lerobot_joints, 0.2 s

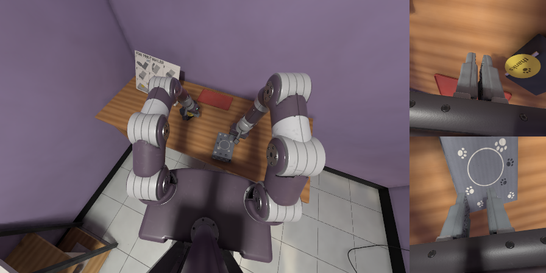R joints -7 34 27 105 47 15 -31, 410 -100 868, 3 20 -98, 13 97 20, 26. L joints 3 51 30 65 37 29 -53, 571 148 842, 19 -28 -94, 34 92 -20, 9. Torso joints 740. Base. Camera 8 10 1597, 47 7 -88, 15 -99 0
{"right_j1.pos": -7.3, "right_j2.pos": 33.6, "right_j3.pos": 27.5, "right_j4.pos": 104.9, "right_j5.pos": 47.4, "right_j6.pos": 15.3, "right_j7.pos": -30.7, "right_grip.pos": 28, "left_j1.pos": 2.6, "left_j2.pos": 50.5, "left_j3.pos": 29.7, "left_j4.pos": 65.3, "left_j5.pos": 37.1, "left_j6.pos": 28.6, "left_j7.pos": -53.2, "left_grip.pos": 9, "t1.pos": 740.0, "forward.pos": 0.0, "left.pos": 0.0, "turn_left.pos": 0.0}

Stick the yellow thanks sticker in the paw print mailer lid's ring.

{"right_j1.pos": -7.5, "right_j2.pos": 33.9, "right_j3.pos": 27.1, "right_j4.pos": 104.9, "right_j5.pos": 46.9, "right_j6.pos": 15.6, "right_j7.pos": -30.2, "right_grip.pos": 28, "left_j1.pos": 5.7, "left_j2.pos": 56.3, "left_j3.pos": 25.8, "left_j4.pos": 58.7, "left_j5.pos": 32.2, "left_j6.pos": 28.5, "left_j7.pos": -53.7, "left_grip.pos": 10, "t1.pos": 739.9, "forward.pos": 0.0, "left.pos": 0.1, "turn_left.pos": 0.0}
